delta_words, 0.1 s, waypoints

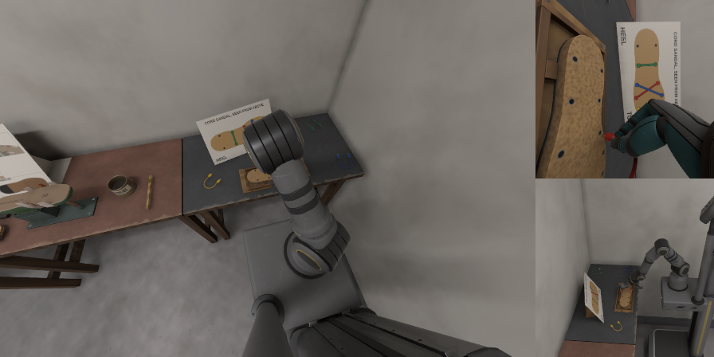R 45 670 490, 42 82 38, -68 0 74, 0, tips 13 29 105, 15 42 105, 6 37 58. Base. Camera 741, 0 86 51, 100 0 0

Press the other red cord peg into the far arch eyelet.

R left 2 down 3 away 3 tipright 1t501509497i501493497m500500500 B500500501
